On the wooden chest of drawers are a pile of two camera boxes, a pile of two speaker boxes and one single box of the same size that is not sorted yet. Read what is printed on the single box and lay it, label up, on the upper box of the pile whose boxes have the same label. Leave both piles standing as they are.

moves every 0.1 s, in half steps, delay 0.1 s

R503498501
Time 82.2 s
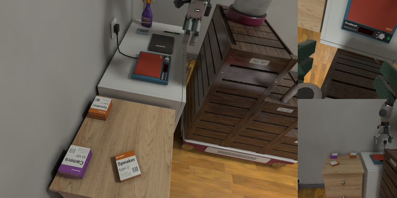C547 R549583415500600500515500599112

R497496488501498502500
R488496467500496504500
R480498444500494507500
R474498426500490507500
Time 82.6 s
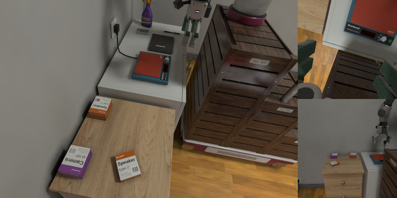C547 R547583410498600500513500599112

R470498412501488509500
R467500405500488512500
R465504401499488513500
R464506400499488513500
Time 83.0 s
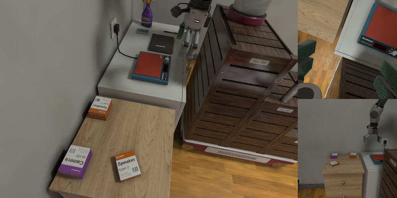C547 R540583391492600501505499600112

R464508400499488513500
R464512400499486513500
R465516401498486511500
R465520401498488511500
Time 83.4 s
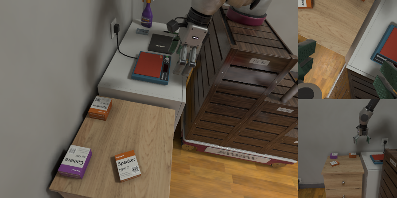C547 R532587367483598500494499600112

R466526403496488512500
R465534406497486514500
R466540410497486514500
R469546411496486512500
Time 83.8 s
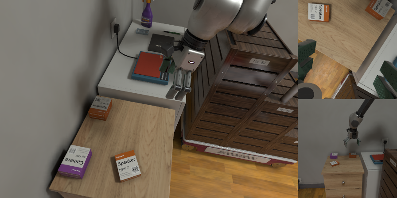C547 R524594346475597497485499599112

R468552414496488512500
R470558417496486512500
R472566423494486513500
R473570429494486513500
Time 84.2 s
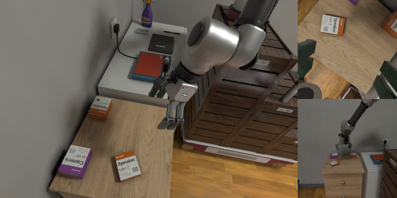C547 R519605330469595494477499597112

R475572435494488513500
R478572443495488510500
R482564454495490510500
R487550465495492508500
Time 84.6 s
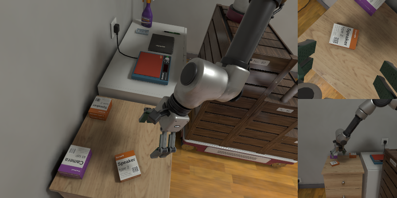C547 R513623316462592488468499595112

R493530478496494505500
R496512491
hold
hold
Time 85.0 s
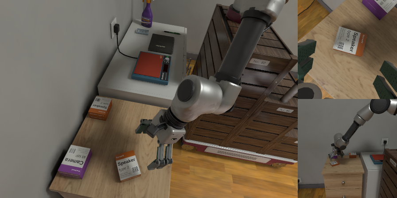C547 R512627312461591486466500594112

hold
hold
hold
R502492503
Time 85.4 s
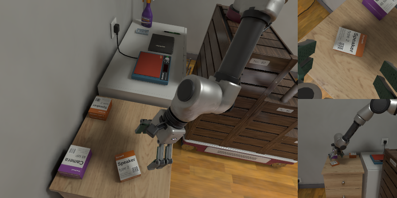C547 R512627312461591486466500594112

hold
hold
hold
hold
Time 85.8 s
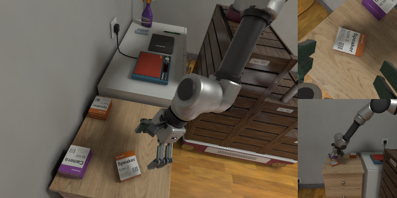C547 R512627313461591486466500594112

R490510499
R476524496
R462540493500498500500
R457550489
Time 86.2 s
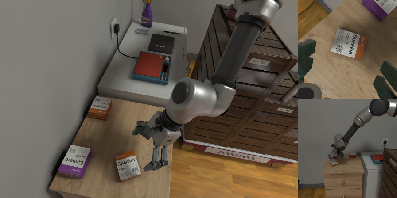C547 R508632311461591486465500594112

R457558489
R462558489
R470550491
R478538492
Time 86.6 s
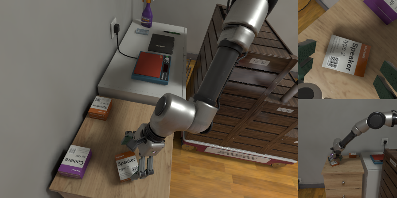C547 R500643309461591486465500594112

R485526495
R492518498
R496506498
R500498500
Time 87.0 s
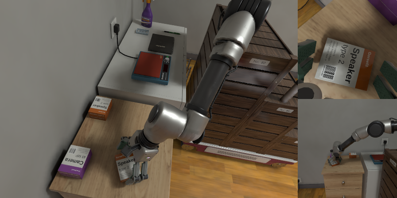C547 R497649308461591485465500594112

hold
hold
R501496502498500501473
hold
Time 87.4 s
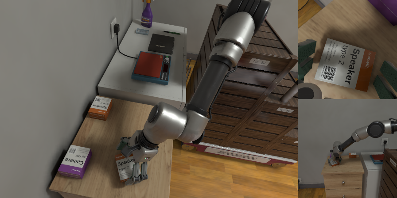C547 R497650308461591485465500594112

hold
hold
R503496501
hold
